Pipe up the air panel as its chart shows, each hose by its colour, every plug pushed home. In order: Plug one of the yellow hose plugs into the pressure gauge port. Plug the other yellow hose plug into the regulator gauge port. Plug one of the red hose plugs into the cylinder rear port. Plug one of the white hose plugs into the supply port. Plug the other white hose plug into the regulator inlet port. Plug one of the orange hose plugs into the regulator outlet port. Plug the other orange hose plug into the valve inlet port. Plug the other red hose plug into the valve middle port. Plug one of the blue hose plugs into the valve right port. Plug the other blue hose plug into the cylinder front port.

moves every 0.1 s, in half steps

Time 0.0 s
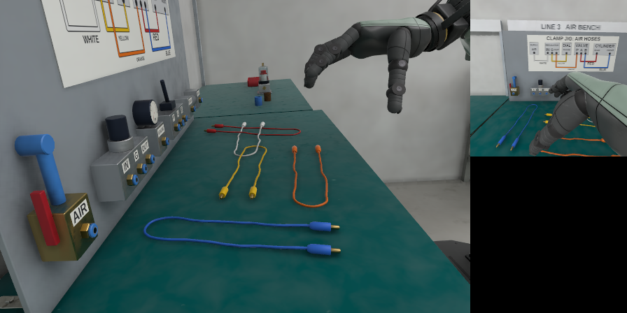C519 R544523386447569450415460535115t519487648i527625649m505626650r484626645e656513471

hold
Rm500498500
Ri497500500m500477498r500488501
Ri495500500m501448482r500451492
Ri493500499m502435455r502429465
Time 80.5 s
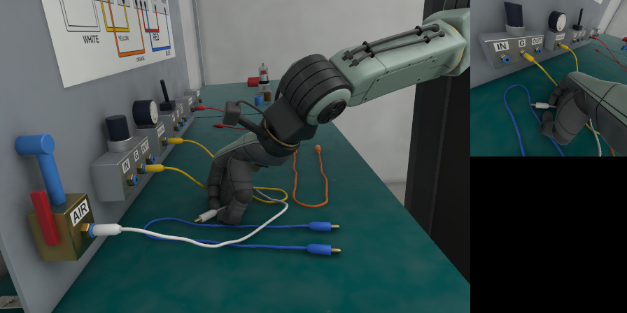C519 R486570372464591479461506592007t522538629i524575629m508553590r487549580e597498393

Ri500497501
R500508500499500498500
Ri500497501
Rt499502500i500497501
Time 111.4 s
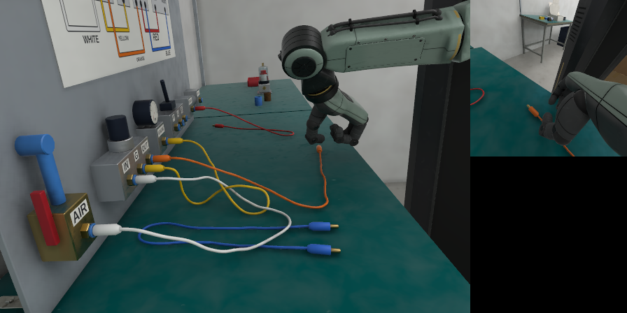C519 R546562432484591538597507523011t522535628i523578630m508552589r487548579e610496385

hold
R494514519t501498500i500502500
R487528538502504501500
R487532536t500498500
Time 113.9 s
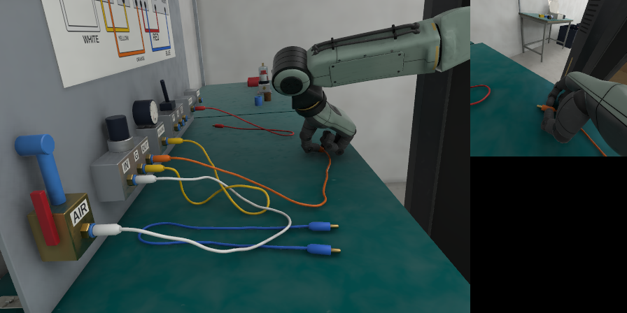C519 R543569441485591538597507521000t522544628i527568630m508553577r487551568e603497385

R471438500510480503500t503511494i500488492m500501499r500501499
R444436500517464505500
R422454502519450508500t504513493i501487491
R407474503516440509500t504515492i502485490
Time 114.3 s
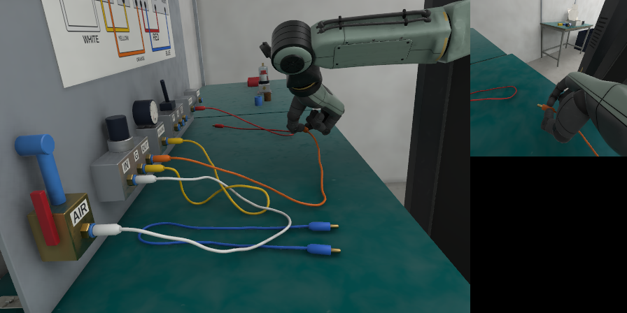C519 R531556441471586542589507546000t523544627i526568630m508554576r487552567e606497386

R400482505512434508500r500500501
R398482505508434507500t503517492i500483490
R400480507505434506500
R400482507499434502500
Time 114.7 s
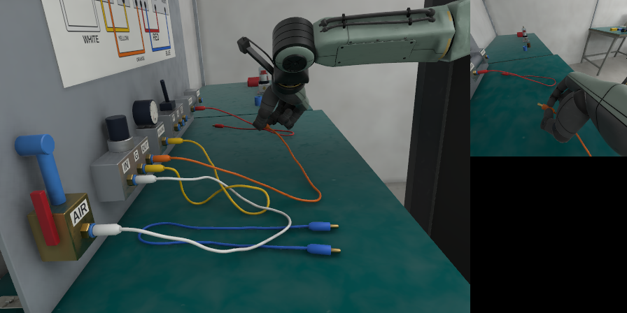C519 R508552442451583527556507583000t523544628i525568630m508554576r487552568e607497386

R402482506497438495500
R406482507497444491500
R405488509496452484500
R399496509496460478500
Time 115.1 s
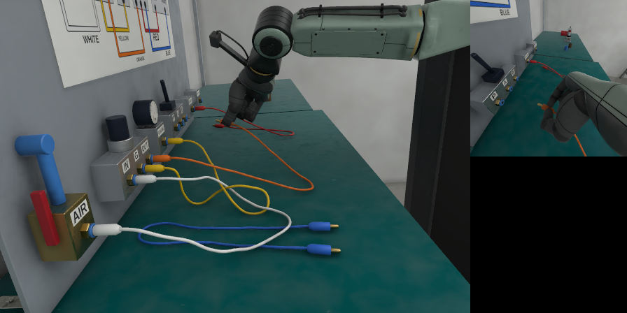C519 R487549442452587502517507598000t523544628i525568631m508554576r487552568e596498387

R406502507497472476500
R429506506498488480500
R458506502500496487500
R484500499
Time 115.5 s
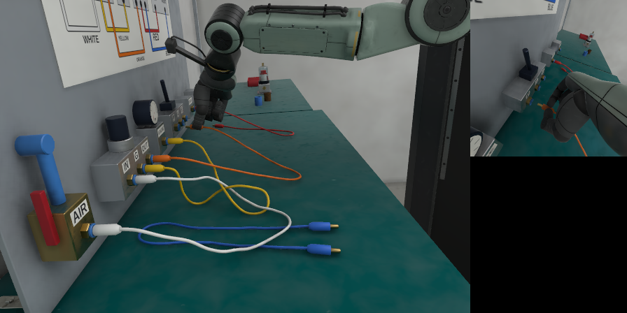C519 R471551443465594495505507600000t523544628i525568631m508554576r487552568e577497392

Rt503515492i503485491
Rt502511494i502489493m500500499r500500499
Rt502507496i501493495
Rt502507497
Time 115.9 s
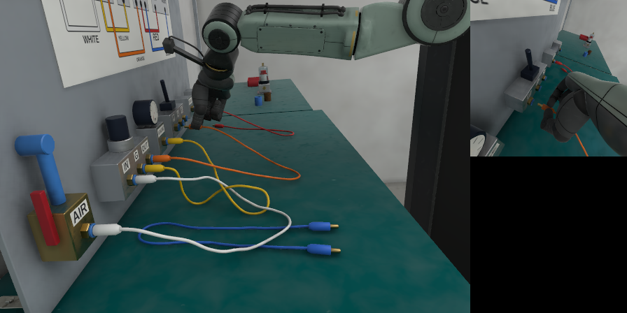C519 R471551443465594495505507600000t523544628i524568630m508554575r487552567e576497392

hold
R498500499m500500501
R494500500
R487500500
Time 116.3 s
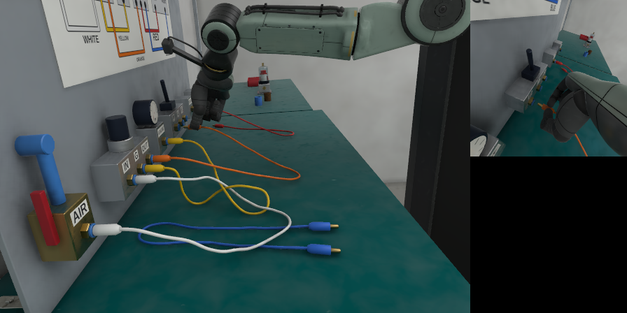C519 R470551443465594495505507600000t523544628i525568630m508554575r487552567e576497392

R487500500
R489500501
R491500502
R494500500
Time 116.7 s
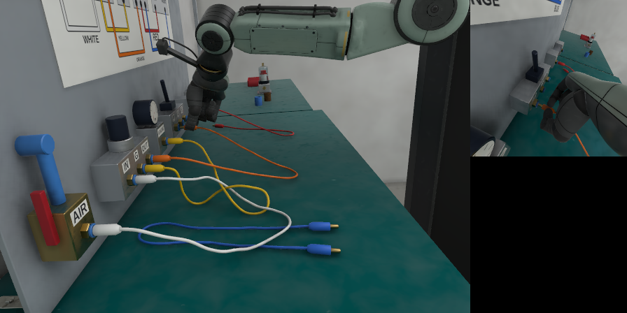C519 R468551443465594495505507600000t523544628i525568630m508554576r487552567e573497393

R492500500t502509496i502491495r500500501
R491500502t501511495i502489494
Rt502513494i503488493
R494498500t503514493i503486492
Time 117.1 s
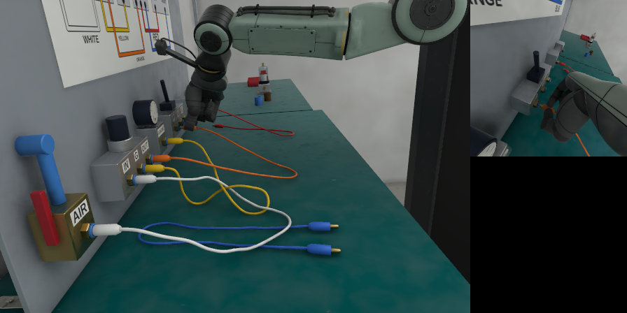C519 R467551443466594495505507600000t523544628i525568630m508554576r487552568e573497393

Rt503516492i503484490
Rt503516491i501483488
hold
hold
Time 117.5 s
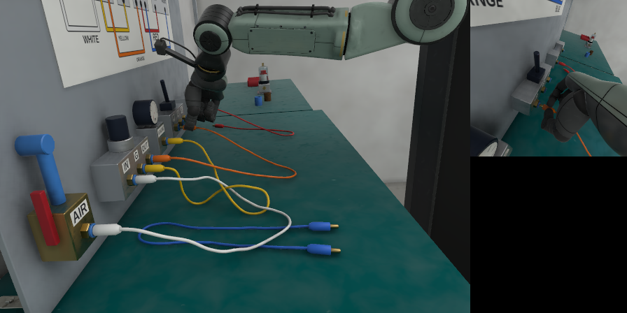C519 R467551443465594495505507600000t522545628i525568630m508554576r487552568e572497393

R494496498500504494500t504517490i503482488
R492494498500508487500t504518490i503481487
R488496498498508491500
R485498500
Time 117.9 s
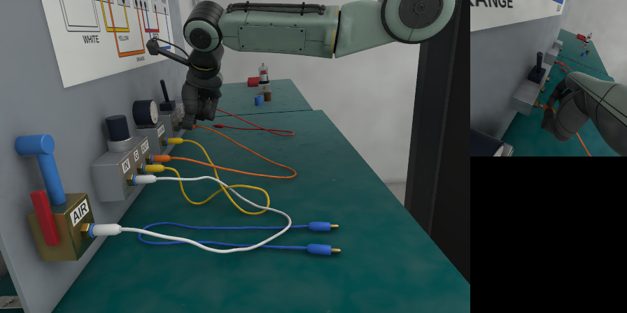C519 R467551443471596496510507599000t522545628i525568630m508554576r487552568e568496394

R484498499500502500500
R482496499500502500500
R477496499500502500500
R475498499
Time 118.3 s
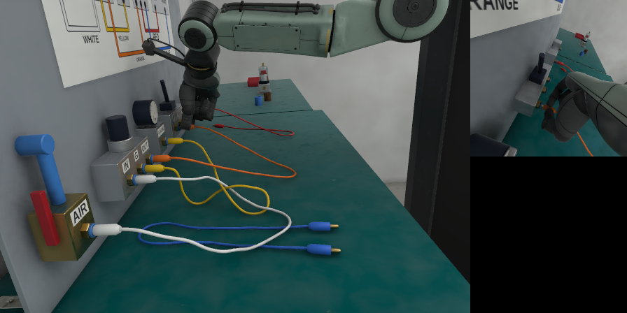C519 R466551443471596497513507599000t521545628i525568631m508554576r487552568e566495394

R475496499
R479498500
Rt504518489i503481488
hold
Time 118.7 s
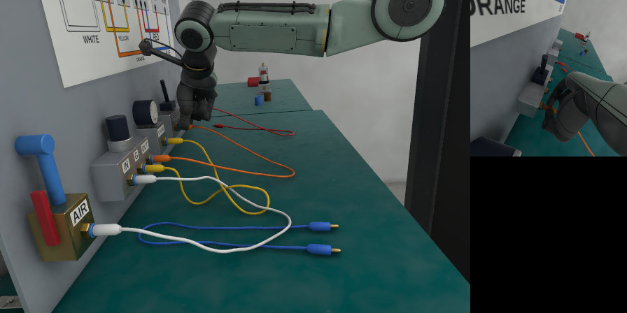C519 R464551443471596497513507599000t520545628i525568631m508554576r487552568e564495395

hold
hold
R490498499t504514492i503485491
R496500501t502505498i501495498
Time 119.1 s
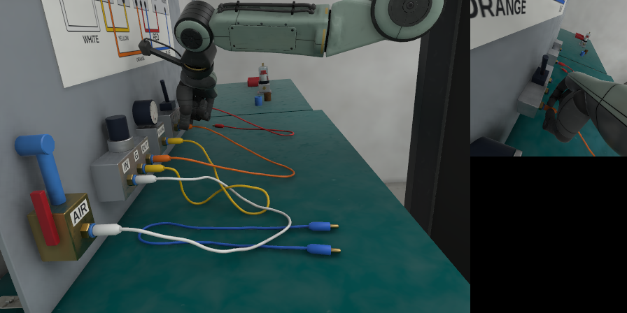C519 R464550443471596497513507599000t519546628i524568631m508554576r487552568e565495394

R496500501t500499500i501500500
R496498499i500501500
R496496499t500499500i500501500
R500488500t500499500i499501500
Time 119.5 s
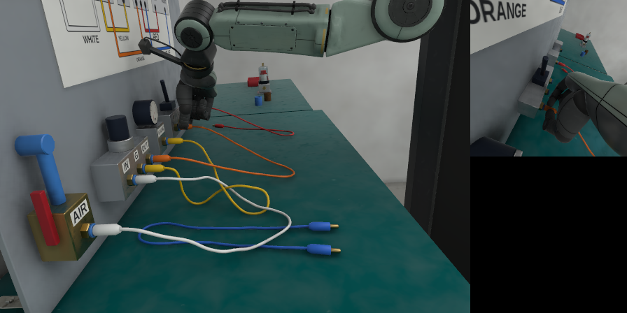C519 R464550443471596497512507599000t519544628i525570631m508554576r487552568e565495394

R516468503t500497500i499503499
R536452511501502504500t501499500i500501499m500500501r500499501
R549460546502506520500t502495500i500504499m500499506r500498506
R552478583506508535500t502492501i499506500m500498509
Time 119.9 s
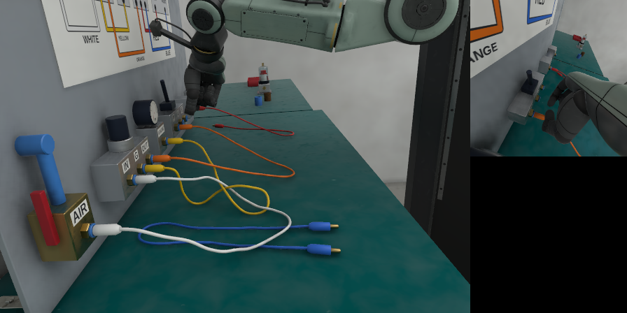C519 R470542448465593498514507599002t520542628i524572630m508554577r487551569e572497394

R549496602506510542500t502493501i499506500m500498509r500499506
R542506611507512538500t501495501m500500507r500499506
R537510612506512527500m500500505r500499506
R536510611506510516500
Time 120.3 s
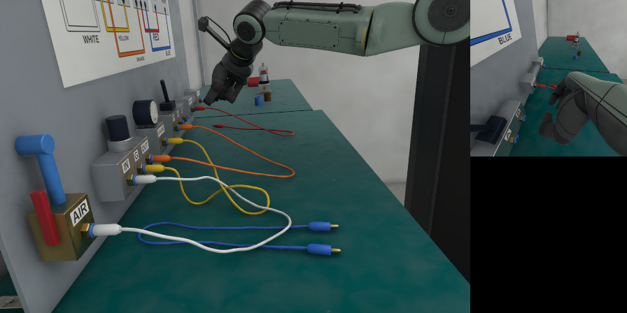C519 R478541472441581505519508598011t522535629i523578631m508552588r487549578e583498393

R533510612504510507500
R532510614502510501500
R532512614499510496500m500500501
R531516612499510496500
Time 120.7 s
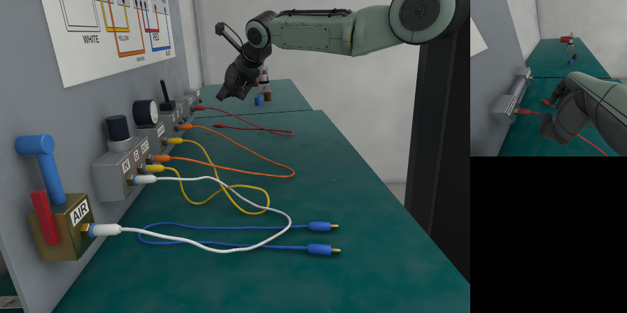C519 R485544497440580509525508597012t522535629i523578631m508552589r487549579e577497401

R529538598501508496500
R524560580501508496500
R515570546501506496500
R507566517
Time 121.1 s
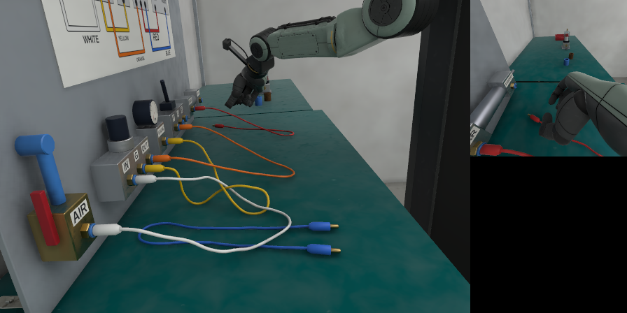C519 R490555514443581511529508595012t522534629i523578631m508552590r487549579e571494411

R501540502501502498500
R500512500
hold
hold
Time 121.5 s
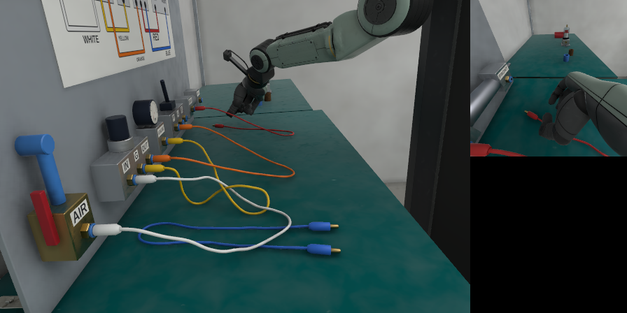C519 R490560514443581512530507595012t522534629i523578631m508552590r487549579e570494413

hold
hold
R474514503496500486500
R450530506493498475500
R446534507493498475500
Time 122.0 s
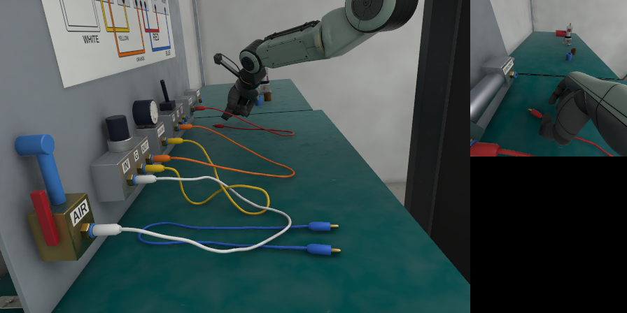C519 R485564515451587509530507595012t522534629i523578631m508552590r487549579e563490418

R459536504494500479500t500502500i500498500
R476526503t501502499
R494518500499500498500t501507497i501493497m500500497r500500498
R501510498t500502500i500498500m500501500r500499500
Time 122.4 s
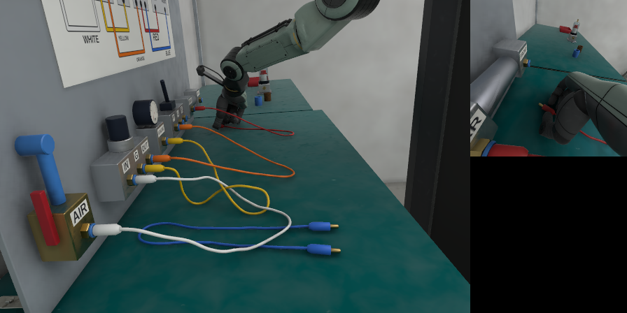C519 R479570516459591507530507595008t522537628i524576630m508552589r487549579e553485425

Rt501504499i501495499m500500499r500500499
Rt501508497i502491497m500500497r500500497
Rt501511495i502489495
Rt501512495i502488495m500500496r500500496
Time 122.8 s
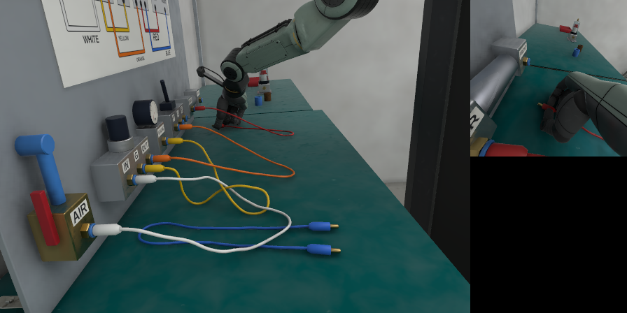C519 R479571516459591507530507595000t523543626i525569627m508552586r487549576e553484425

R501500498m500500496r500500497
Rt502511495i502489495m500500496r500500497
Rm500500496r500501497
Rt502514494i503485493m500500496r500501497
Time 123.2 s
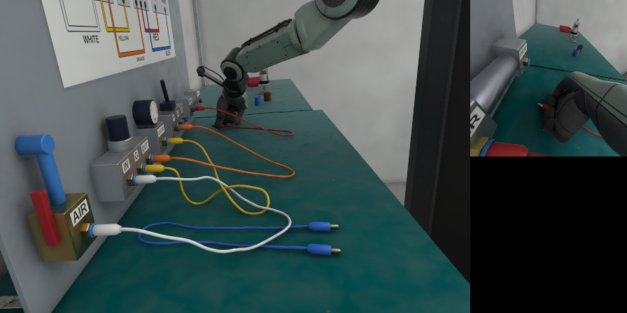C519 R479571515459591506530507595000t523544626i525569628m508552581r487549572e553484425

Rm500500496r500501497
R502500499r500501497
R509484498t502515493i503485492m500501498
R519462499
